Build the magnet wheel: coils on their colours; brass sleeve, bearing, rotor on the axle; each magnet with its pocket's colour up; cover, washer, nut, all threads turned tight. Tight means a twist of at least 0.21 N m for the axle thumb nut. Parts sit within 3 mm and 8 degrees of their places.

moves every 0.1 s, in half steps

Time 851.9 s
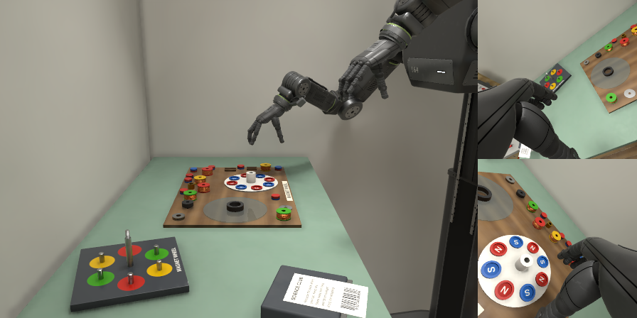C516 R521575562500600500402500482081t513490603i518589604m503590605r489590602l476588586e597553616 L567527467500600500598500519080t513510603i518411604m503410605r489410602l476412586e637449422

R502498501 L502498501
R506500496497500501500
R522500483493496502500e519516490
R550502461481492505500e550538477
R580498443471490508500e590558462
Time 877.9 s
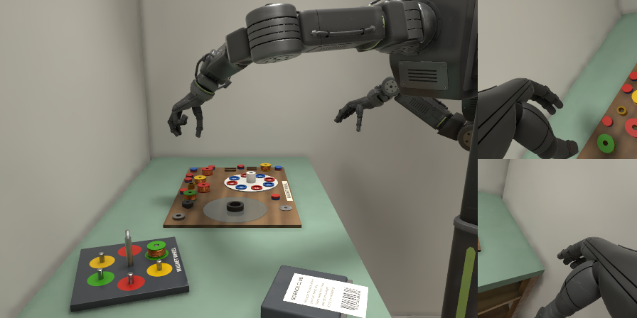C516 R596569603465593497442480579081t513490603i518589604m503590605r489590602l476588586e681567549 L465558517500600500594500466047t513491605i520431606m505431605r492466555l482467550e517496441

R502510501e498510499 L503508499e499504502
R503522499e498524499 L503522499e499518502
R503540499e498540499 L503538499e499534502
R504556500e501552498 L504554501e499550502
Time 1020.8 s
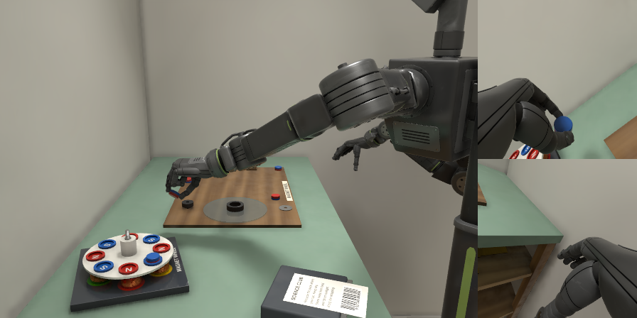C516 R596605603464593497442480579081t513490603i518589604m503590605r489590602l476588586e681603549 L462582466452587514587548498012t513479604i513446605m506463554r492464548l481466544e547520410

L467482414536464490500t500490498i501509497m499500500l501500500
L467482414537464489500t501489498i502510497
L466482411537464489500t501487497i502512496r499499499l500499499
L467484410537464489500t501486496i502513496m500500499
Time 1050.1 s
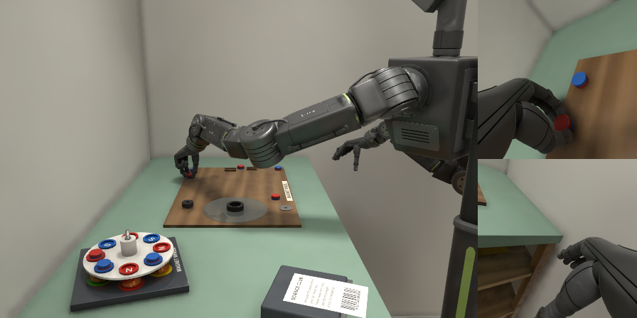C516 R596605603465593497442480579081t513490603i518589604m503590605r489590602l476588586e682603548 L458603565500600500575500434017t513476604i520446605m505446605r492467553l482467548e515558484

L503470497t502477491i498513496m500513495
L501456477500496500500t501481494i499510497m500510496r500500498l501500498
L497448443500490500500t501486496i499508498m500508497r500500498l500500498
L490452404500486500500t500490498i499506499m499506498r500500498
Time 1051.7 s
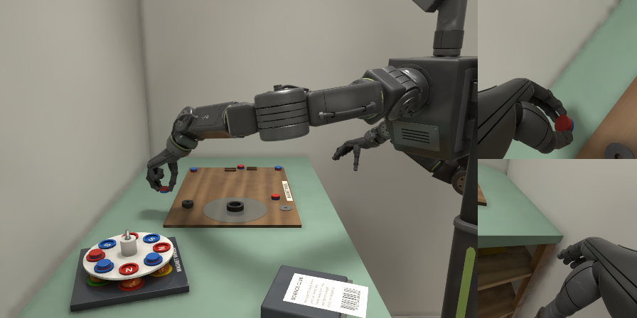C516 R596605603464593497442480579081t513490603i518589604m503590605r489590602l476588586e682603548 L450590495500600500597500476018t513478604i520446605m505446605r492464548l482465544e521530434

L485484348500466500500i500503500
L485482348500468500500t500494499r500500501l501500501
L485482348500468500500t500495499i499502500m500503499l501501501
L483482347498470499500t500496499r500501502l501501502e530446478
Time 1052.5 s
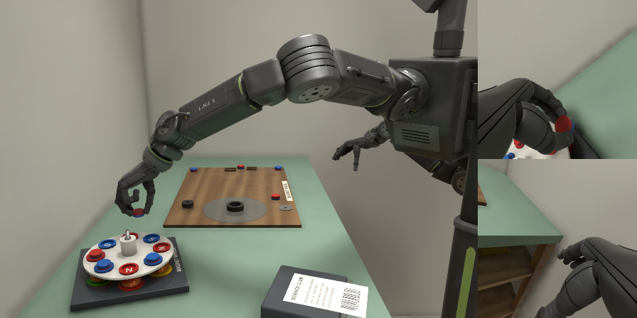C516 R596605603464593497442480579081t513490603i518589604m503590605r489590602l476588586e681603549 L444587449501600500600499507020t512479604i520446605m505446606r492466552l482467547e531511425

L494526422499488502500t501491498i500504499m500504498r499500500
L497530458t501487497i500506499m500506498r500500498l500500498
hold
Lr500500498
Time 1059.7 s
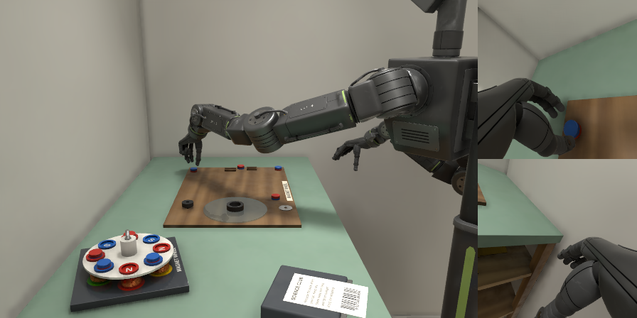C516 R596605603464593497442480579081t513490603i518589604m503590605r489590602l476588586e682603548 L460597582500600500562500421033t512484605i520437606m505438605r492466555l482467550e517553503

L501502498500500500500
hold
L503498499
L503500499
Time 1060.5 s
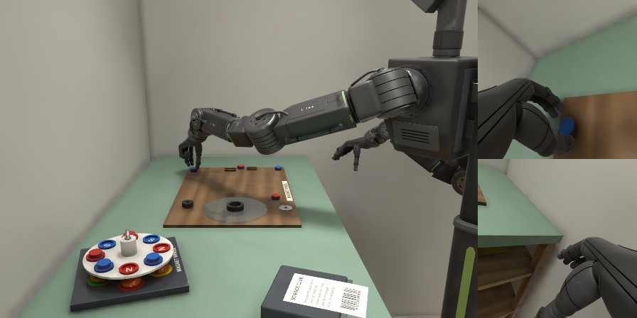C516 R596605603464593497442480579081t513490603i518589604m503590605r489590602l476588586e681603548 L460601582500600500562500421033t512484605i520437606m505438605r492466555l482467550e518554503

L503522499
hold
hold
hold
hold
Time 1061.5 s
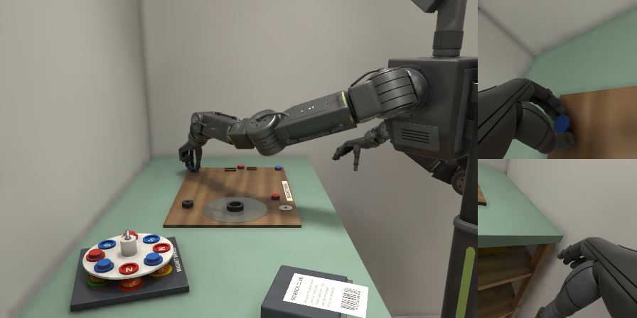C516 R596605603464593497442480579081t513490603i518589604m503590605r489590602l476588586e681603548 L460603582500600500562500421023t512479605i520444606m505443605r492466555l482467550e519555504

Lt501491498i499506499m500504499r500500499
Lt502478493i498511496m500510496r500500498l500500498
Lt503470487i498516494m499515493
L503496499t503474489i498514495m499513494r500500498
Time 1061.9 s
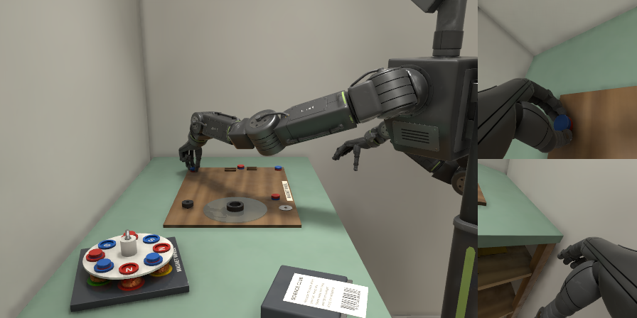C516 R596605603464593497442480579081t513490603i518589604m503590605r489590602l476588586e681603548 L460603582500600500562500421017t513476604i520446605m505445605r492466554l482467548e519555504

L501480496t503476490m499512495r500500498l501500498
L500462489500498500500t502479492i498512496m500511496r500500498
L495450457500494500500t502481494i498511497m500510497r500500498l501500498
L489450423500488500500t501485495i499509497m500508497r499500498l500500498
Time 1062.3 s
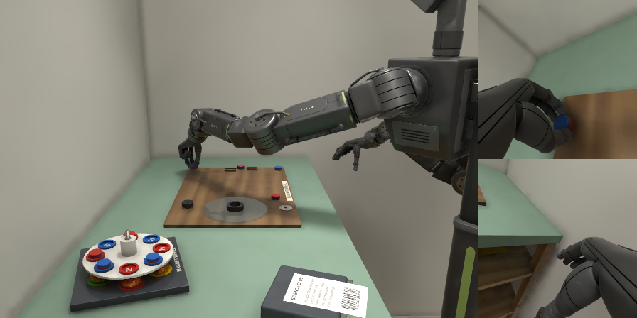C516 R596605603464593497442480579081t513490603i518589604m503590605r489590602l476588586e681603548 L459599581500600500563500422017t513475604i520446605m505445605r492466551l483467546e517554501

L483460386500482500500t501488497i499507498m500506498r499500498e471500383
L479472363500480500500t501491498i499505499m500504499r500500498l500500498
L477480351500476500500t500493499i499504499m501503499r500499498
L476486347500474500500t500494498l500499499
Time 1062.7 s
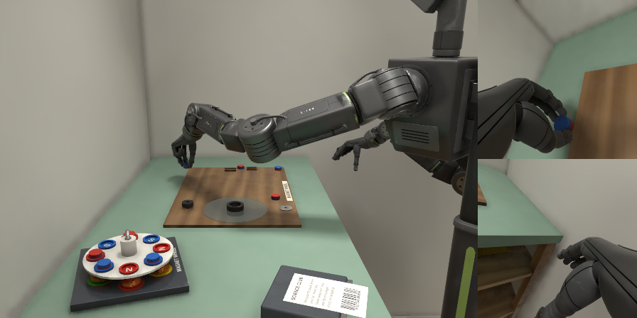C516 R596605603464593497442480579081t513490603i518589604m503590605r489590602l476588586e681603548 L456594562499600500570501429018t512477604i520446605m505445605r492466549l482467544e513555482

L477488345501472498500t500495499i500503499m500502499
L477486345499470497500t501496499r500499500
L477486345499468497500t501493498m500503499r500500501l500500501
L476486347498466499500t501489498i499505499m500505499r500499500
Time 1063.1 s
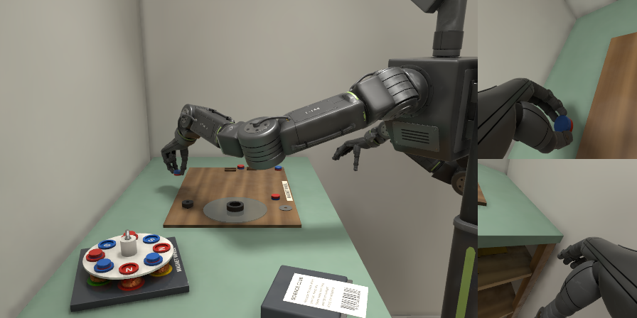C516 R596605603464593497442480579081t513490603i518589604m503590605r489590602l476588586e681603548 L452592539500600500580500440019t512478604i520446605m505445605r492465549l482466544e513552463

L476486347500466500500t501488497m500505498l500499500
L477486349500466500500t501487496i499507498m500506497r500499499l500499499
L476486349500464500500t501489497i499506498m500506498r500499499
L477486349498464499500t501491498m500504499l500500499
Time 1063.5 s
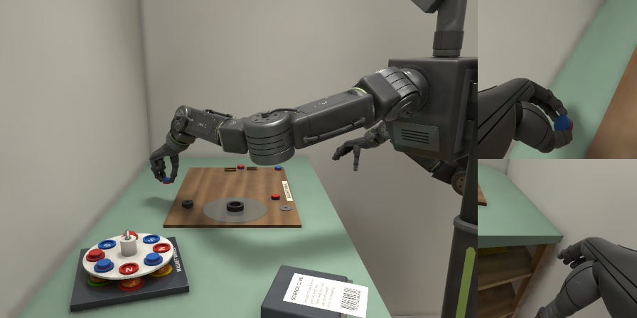C516 R596605603464593497442480579081t513490603i518589604m503590605r489590602l476588586e681603548 L448591516500600501590500456018t512477604i520446605m506445605r492464548l482465544e516544446

L476484349498464499500i499505499r500500499
L476484347498464499500
L476486347500464500500
L476486347500464500500t501492498i499504499
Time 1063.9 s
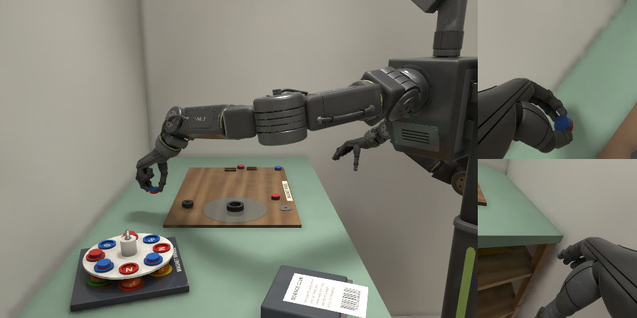C516 R596605603464593497442480579081t513490603i518589604m503590605r489590602l476588586e681603548 L444589492500600500597500474018t512477604i520446606m506445605r492464547l482465543e521532435

L476484349500466500500t501494499m500503499
L476484349498466499500t501495499i499503499m500502499r500500501l501500501
L476484347497468501500t500496499i499502499r500501502
L476484349499470502500t500496499l501501502
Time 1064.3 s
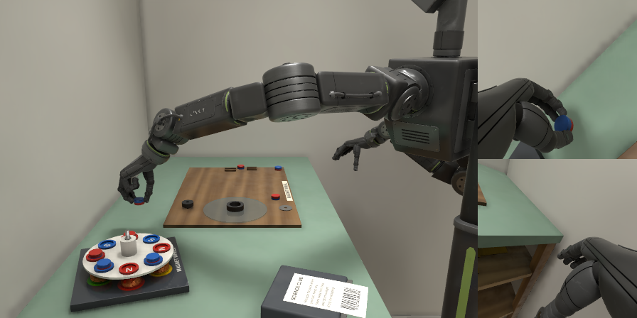C516 R596605603464593497442480579081t513490603i518589604m503590605r489590602l476588586e681603549 L440588469500600501600500492019t513477605i520446605m506445605r492464548l482465544e525520429

L476486347499472502500t500495499r500501502l500501502e517470483
L476486349500474500500t501491498i500504499m500504499
L478494354498478499500t501488496i499506498m500505498r499500499l500500499
L480504365498480499500t501487496m499506498
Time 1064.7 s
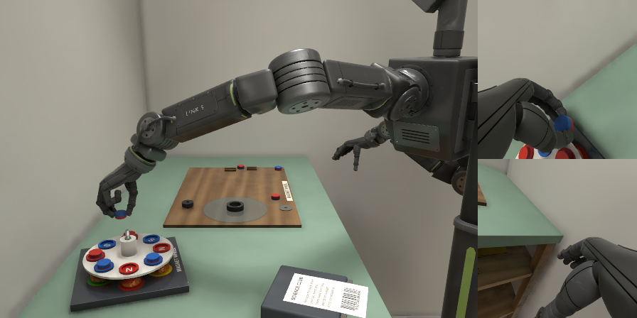C516 R596605603464593497442480579081t513490603i518589604m503590605r489590602l476588586e681603549 L436586446500600501600500506018t513477604i520446605m506445605r492465550l482466545e527516427

L485520402t501488497i499507498
L491532441499492502500t501486496i499508498m500507497r500499498l500499499
L498528473499496502500t501484496i499509498m500508497
L502518490l500499499
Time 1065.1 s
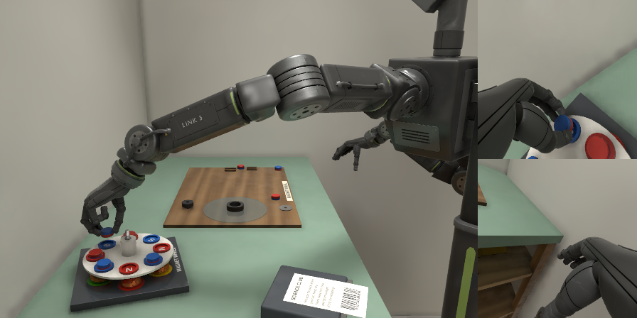C516 R596605603465593497442480579081t513490603i518589604m503590605r489590602l476588586e681603549 L433590433500600501599500512018t513477604i520446605m505445605r491464548l482465543e526519427

Lt501485496i499508498m500507498
Lt501488496i499506498m500506498
Lt501491498i499505499m500504499
Lt500494499i499504499m500503499
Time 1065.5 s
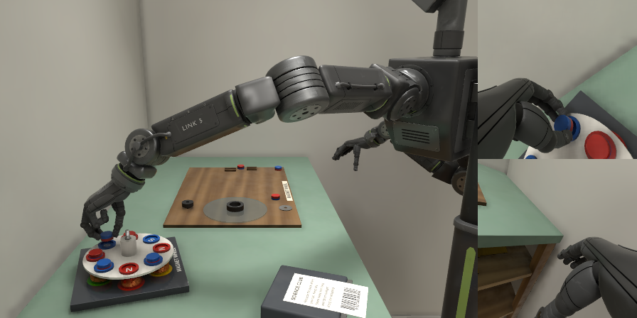C516 R596605603465593497442480579081t513490603i518589604m503590605r489590602l476588586e681603549 L433591433500600500599500512018t512477604i520446605m505445605r491464547l482465543e526520428

Lt500495499i499503499r500500501l501501501
L503502499497500501500t500496499i499502499m500502499r500501502l501501502
L503506499497500503500t501497499m500501499r500501503
L503510499r500501503l500501503
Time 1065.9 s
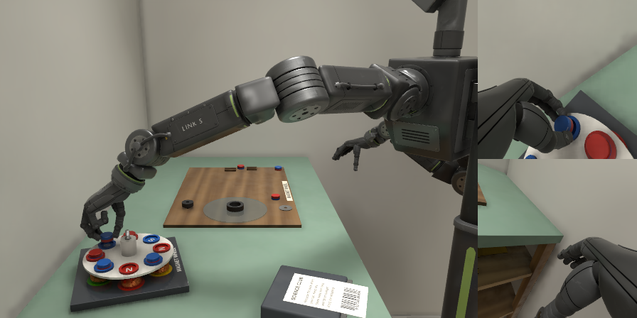C516 R596605603465593497442480579081t513490603i518589604m503590605r489590602l476588586e681603549 L433591433500600500599500512020t512478605i520446605m505445605r492465549l482466544e526520428

L503510499t501493498m500503499
L503510499499500502500t501489498i500505499m500505499l500500501
L503510499t501484496i499508498m500507498r500499498l500499499
L503508499t501482495i499509497m499508497l501499498
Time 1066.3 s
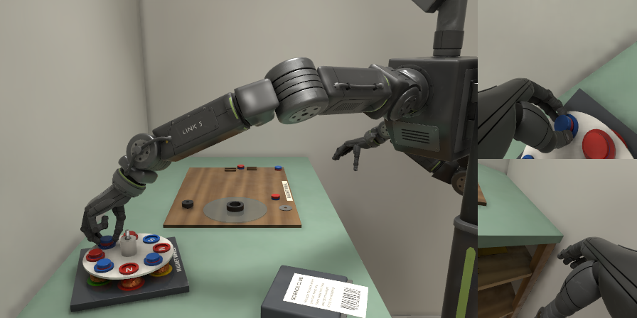C516 R596605603465593497442480579081t513490603i518589604m503590605r489590602l476588586e681603549 L433593432499600499599502512018t513477604i520446605m506445605r492465551l482466546e526520428

Lt501485495m499507497
Lt501489497i499506498m500506498r500499498l500499498
Lt501491498i499505499m500504499
L504498501t501492498i499504499
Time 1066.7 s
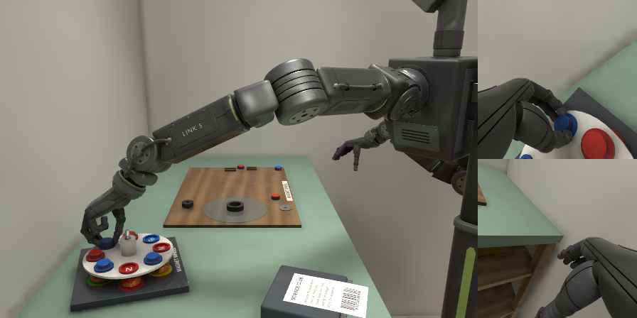C516 R596605603465593497442480579081t513490603i518589604m503590605r489590602l476588586e681603549 L433594432499600499599502512018t512477604i520446605m505445605r492464548l482465544e526521428

Lr500500499
Lt501493499
Lt501494499i500504499m500503499
Lt500497500i500502500m500502500
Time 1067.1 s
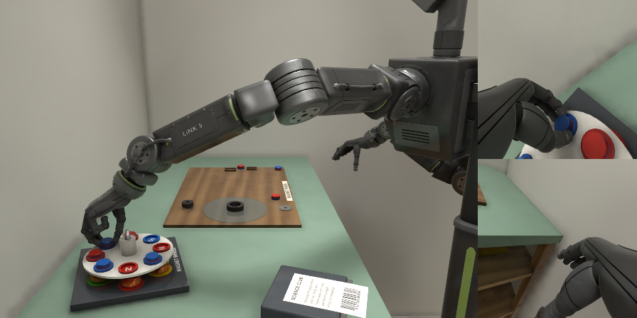C516 R596605603465593497442480579081t513490603i518589604m503590605r489590602l476588586e681603549 L433594432499600499599502512019t512477605i520446605m505445605r492464547l481465543e526521428

Lt500500499i500499500m500499500
Lt500501500m500499500
Lt500501500i500498500m500498500
Lt500502500i500497500m500497500
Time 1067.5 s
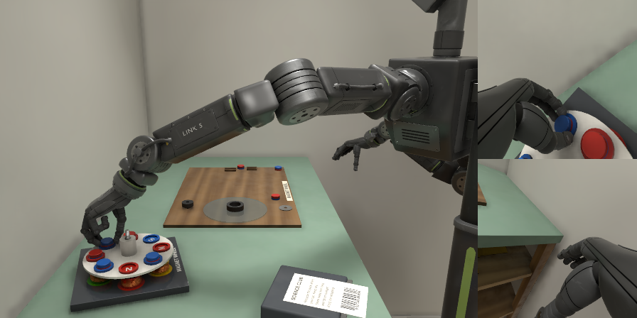C516 R596605603465593497442480579081t513490603i518589604m503590605r489590602l476588586e681603549 L433594432499600499599502512022t512479605i520445606m505444605r492464547l481465543e526521428

Lt500504500i500496500m500495500
Lt500505500i500494500m500494500r500500501l500501503
Lr500502505
Lm500498500r500501504l501502504
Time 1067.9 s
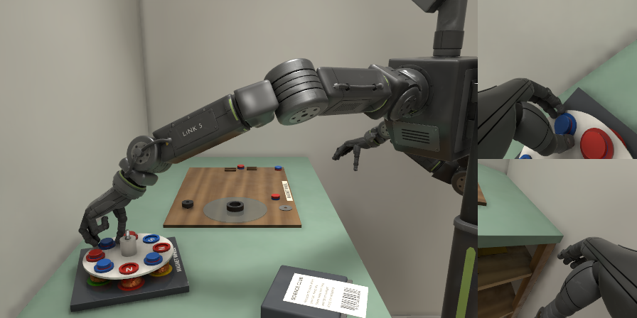C516 R596605603465593497442480579081t513490603i518589604m503590605r489590602l476588586e681603549 L433594432499600499599502512032t512483605i520439606m505438605r492465549l481466545e526521428

Lr500503504l500501502
L503484499r500502503
L504466501r500501503l500500501
L511444517500504500500
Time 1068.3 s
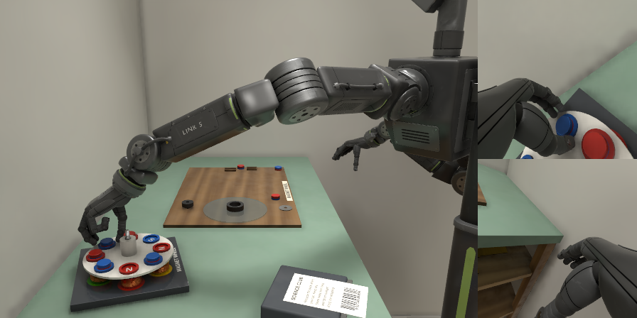C516 R596605603465593497442480579081t513490603i518589604m503590605r489590602l476588586e681603549 L433593432498600499599502512033t512484605i520438606m505437605r492467553l481467547e526520428

L521426540500508500500r500499502l501501503
L535434574500514500500
L549456605500520500500l500500501
L558482626500524500500
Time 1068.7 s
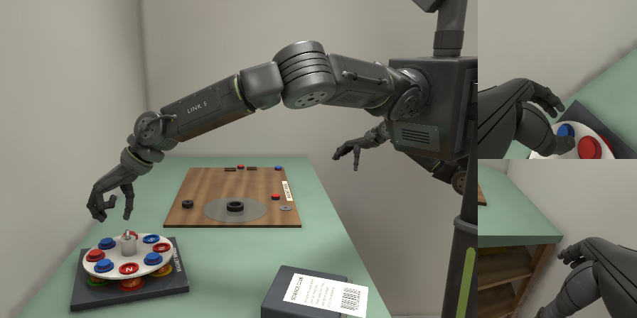C516 R596605603465593497442480579081t513490603i518589604m503590605r489590602l476588586e681603549 L437583441498600498600502507033t512484605i520438606m505437605r492466555l482467550e529512426

L562496638500528500500
L565504641501530498500l501500500
L567506642501534498500
L566508644503536499500
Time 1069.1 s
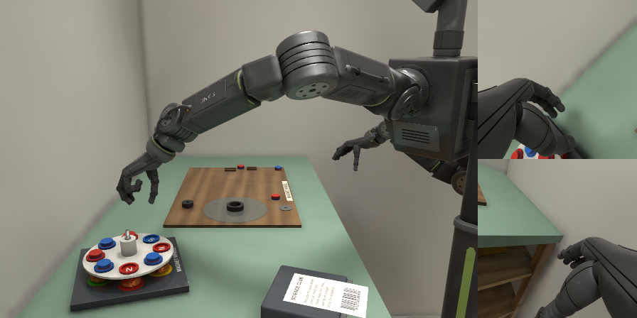C516 R596605603465593497442480579081t513490603i518589604m503590605r489590602l476588586e681603549 L446583462498600498600502491033t512484605i520438606m505437605r492466555l482467550e530510426

L566508644503538499500
L564508643503538499500
L565508641501540498500
L565506641501540498500
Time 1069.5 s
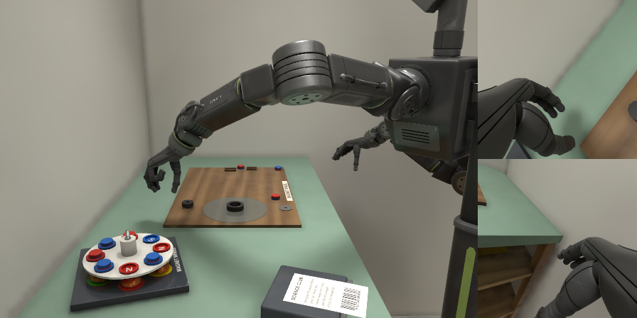C516 R596605603465593497442480579081t513490603i518589604m503590605r489590602l476588586e681603548 L455585484499600499596501472033t512484605i520438606m505437605r492466555l483467550e527514427

L565506641501542498500
L565506641503542499500
L565506641502542501500
L565508641502542501500
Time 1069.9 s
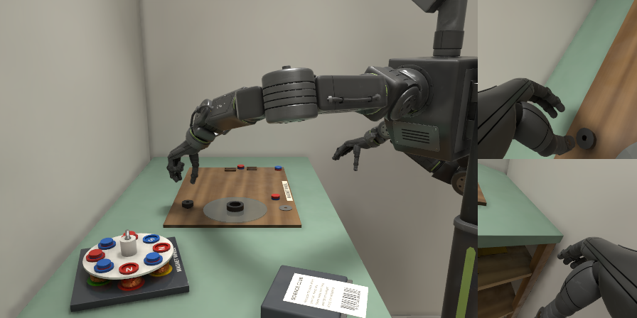C516 R596605603465593497442480579081t513490603i518589604m503590605r489590602l476588586e681603548 L465586506499600499587500452033t512484605i520438606m505437605r492466555l483467550e523525431

L565506641500542500500
L563506641501542498500
L563506641501542498500
L565506641503540499500
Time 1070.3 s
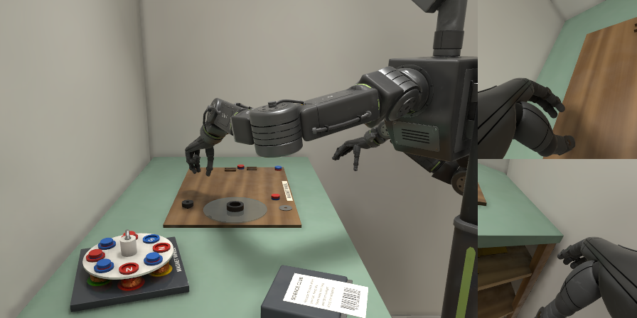C516 R596605603465593497442480579081t513490603i518589604m503590605r489590602l476588586e681603548 L474588527500600499575500434033t512484605i520438606m505437605r492466555l483467550e518542441

L564506643502540501500
L564506643502538501500e481566613
L564506643500536500500e486556617
L565504641500536500500e493550622
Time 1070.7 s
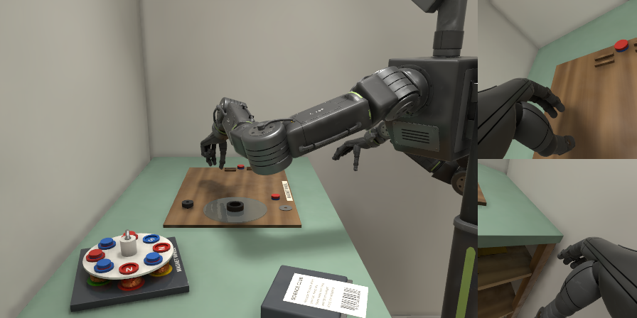C516 R596605603465593497442480579081t513490603i518589604m503590605r489590602l476588586e681603548 L483589549500600500560500420033t512484605i520438606m505437605r492466555l483467550e515554458

L565506641500534500500e498542626
L565506641502532501500
L565506641502528501500
L563512636502526501500
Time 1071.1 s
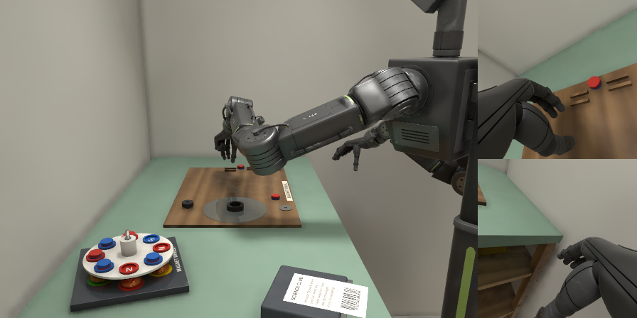C516 R596605603465593497442480579081t513490603i518589604m503590605r489590602l476588586e681603548 L493590571500600499545499411033t512484605i520438606m505437605r492466555l483467550e515560478

L557520628502522501500
L546532597502516501500
L531540564502510501500
L516536530
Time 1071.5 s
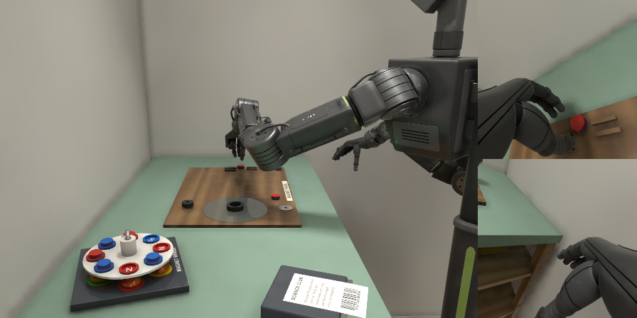C516 R596605603465593497442480579081t513490603i518589604m503590605r489590602l476588586e681603548 L500594588500600500535500407033t512484605i520438606m505437605r492466555l483467550e518562493

hold
hold
hold
hold
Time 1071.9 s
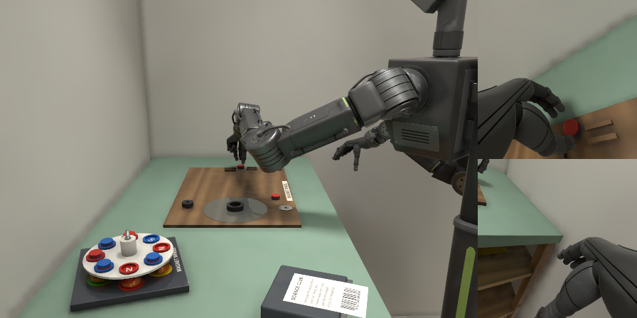C516 R596605603464593497442480579081t513490603i518589604m503590605r489590602l476588586e681603548 L501598590500600500535500406033t512484605i520438606m505437605r492466555l483467550e519564494

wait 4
L501500498
hold
hold
hold
L503508499
L503520499
L503528499
